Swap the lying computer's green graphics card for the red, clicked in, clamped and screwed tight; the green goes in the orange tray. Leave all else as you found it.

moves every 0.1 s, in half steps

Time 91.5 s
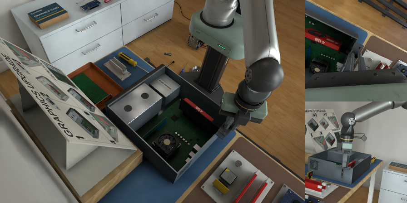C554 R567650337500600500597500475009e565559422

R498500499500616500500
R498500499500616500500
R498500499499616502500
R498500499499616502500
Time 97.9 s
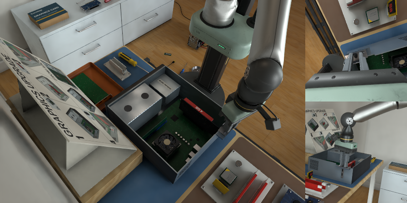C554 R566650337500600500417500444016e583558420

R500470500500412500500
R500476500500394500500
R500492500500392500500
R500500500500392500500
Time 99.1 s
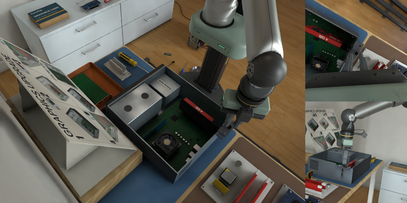C554 R566646337500600500599500490016e565557423

R500500500500392500500
R501500498500392500500
R501502498500392500500
R500516500500392500500
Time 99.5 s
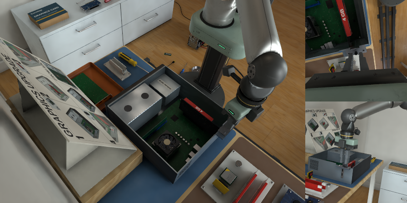C554 R567646337500600500581500559016e559559423

R497530500499400502500
R500524500499438502500
R503508500500478500500
R500500500
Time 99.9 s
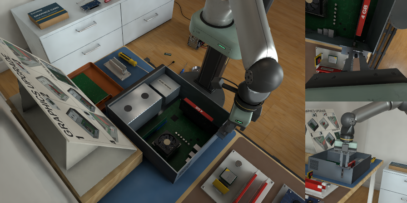C554 R567650337500600500544500590016e556562422

hold
R500500500500502500484
hold
hold
hold
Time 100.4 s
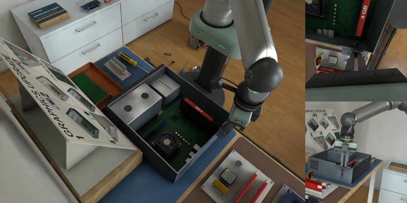C554 R566650337500600500544500590009e556562422

R500500500500508500500
R500500500500550500500
R500500500500594500500
R500500500500612500500
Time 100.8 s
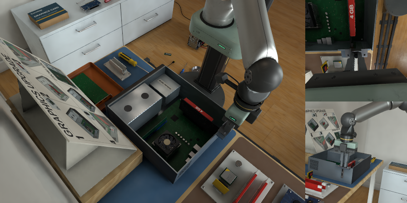C554 R566650337500600500574500567009e558561422

R500500500500616500500
R498500499500616500500e524494499
R498500499500616500500
R498500499500616500500
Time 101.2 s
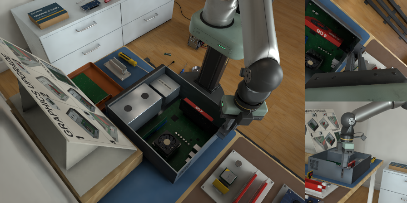C554 R567650337500600500600500496009e565559422

R498500499500616500500
R498500499500616500500
R498500499500616500500
R497500500500616500500
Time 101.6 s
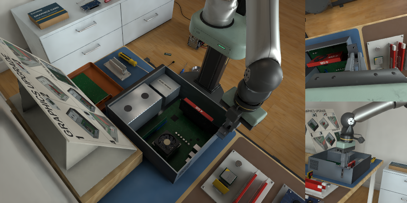C554 R567650337501600500551500414009e571558421

R497500500502616501500
R497500500502616501500
R497500500499618502500
R497500500499616502500
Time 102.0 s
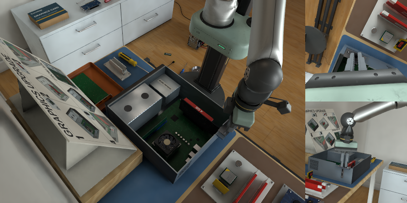C554 R567650337501600500476500403009e578557420

R497500500502610501500
R497500500502586501500
R499500502500558500510
R499500502500528500507
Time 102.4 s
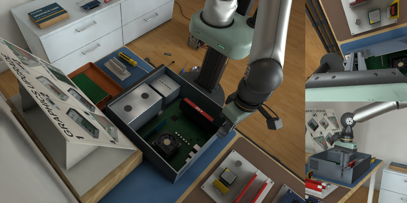C554 R567650337501600500415500448013e583558419

hold
hold
R500498500500492500500
R500484500500454500500
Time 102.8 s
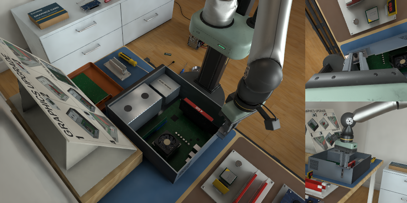C554 R566650337500600500414500450016e583558420

R500470500500414500500
R500476500500396500500
R500492500500392500500
R500500500500392500500
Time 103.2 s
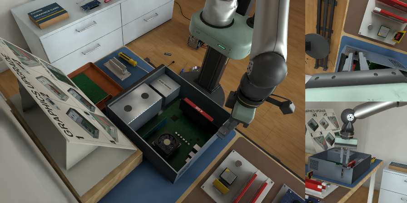C554 R566646337500600500471500404016e578556421

R500500500500390500500
R500500500500392500500e466500503
R500500500500392500500
R500500500500392500500
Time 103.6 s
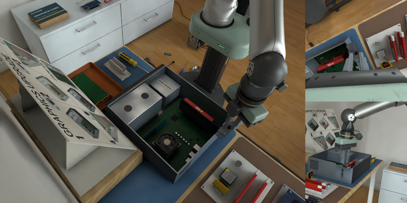C554 R566646337500600500551500414016e572556422

R500500500500392500500
R500500500500392500500
R500500500500392500500
R500502500500392500500
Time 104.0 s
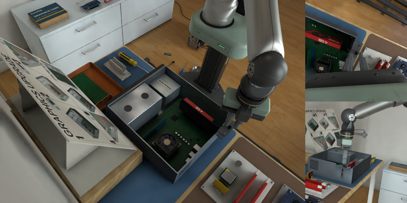C554 R566646337500600500598500480016e566557423

R500500500500392500500
R500500500500390500500
R500502500500392500500
R500518500500392500500
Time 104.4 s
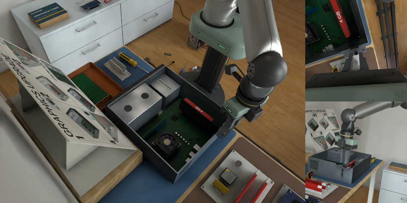C554 R566646337500600500581500558016e560559423

R500530500500400500500
R500522500500438500500
R500508500
hold
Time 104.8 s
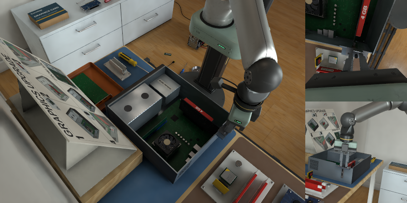C554 R566650337500600500544500590016e556562422

R500500500500500500500
hold
hold
R500500500500500500484
hold
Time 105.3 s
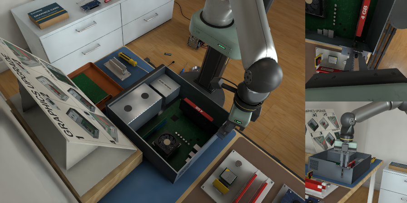C554 R566650337500600500544500590012e556562422

hold
hold
R500500500500508500500
R500500500500546500500
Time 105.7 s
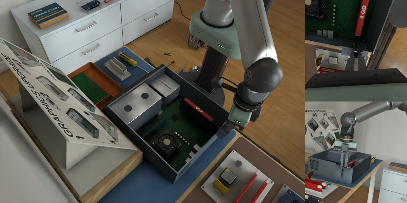C554 R566650337500600500551500586009e556562422

R500502500499588502500
R500502500500606500500e521492499
R500502500500608500500
R498502499500608500500
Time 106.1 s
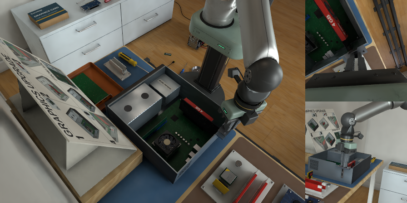C554 R566650337500600500597500525009e561560422

R498502499500608500500
R498502499500608500500
R498502499500608500500
R498502499500608500500
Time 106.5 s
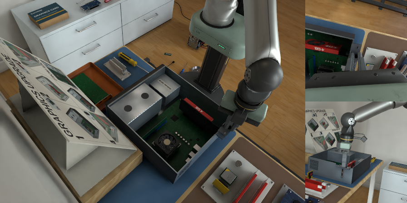C554 R567650337500600500589500454009e568558421

R498502499500608500500
R498502499500608500500
R498502499500608500500
R497502500500608500500
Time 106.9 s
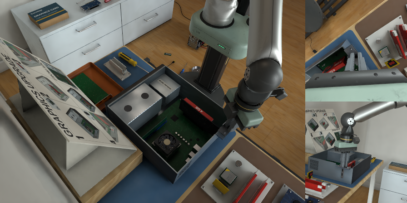C554 R567650337501600500516500401009e574557421

R497502500502610501500
R497502500502608501500
R497502500499608502500
R497502500499608502500
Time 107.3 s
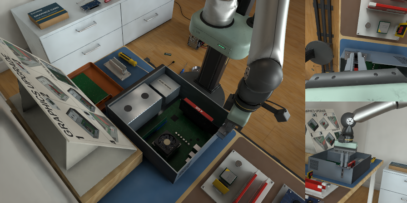C554 R567650337500600500446500416009e581558420

R497502500502604501500
R499502502502582501500
R500502500500556500500
R498500499500528500500
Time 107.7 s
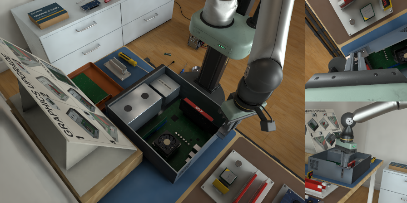C554 R566650337500600500406500465009e585558419

R498500499500508500500
hold
hold
R498500499499500502510
R498500499499498502504
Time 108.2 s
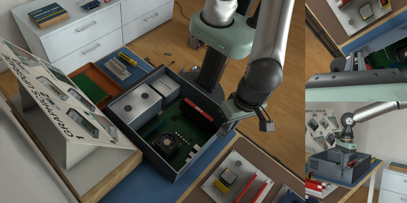C554 R566650337500600500406500467009e586558419

R498500499500498500500
hold
hold
R502494501
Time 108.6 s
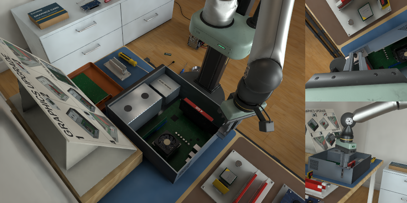C554 R566650337500600500406500467013e586558419

R502486501
R500476500499500502500
R500466497493498502500
R500458497486498501500
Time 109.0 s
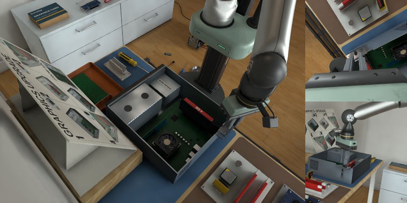C554 R566645337499600498406498466013e586556421

R497454497476498504500
R495452493462496508500
R494450492454494509540
R492450494451492509540
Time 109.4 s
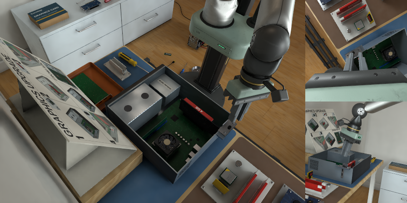C554 R565635336495596472407485465020e587544434

R495454493451492509540
R497458495457494508540
R495466496466496506540
R497478497479498503521
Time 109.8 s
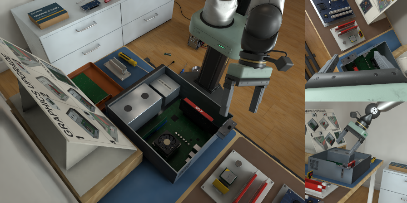C554 R564626335493583445410471468100e586535446

R498490499490500502500
hold
R500500500
R498500499500500500500
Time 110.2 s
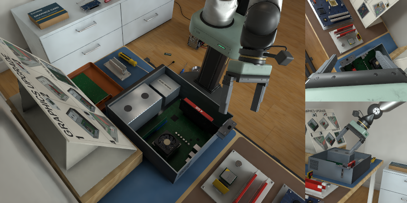C554 R564624334492579439411467470110e585535448

hold
hold
hold
hold
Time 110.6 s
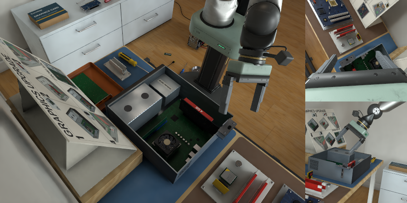C554 R564624334492579439411467470110e585535448

hold
hold
hold
hold
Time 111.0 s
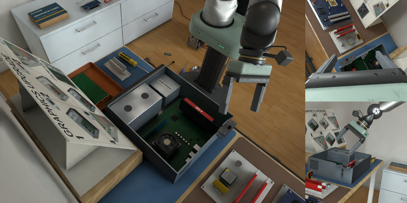C554 R564624334492579439411467470110e585535448

done
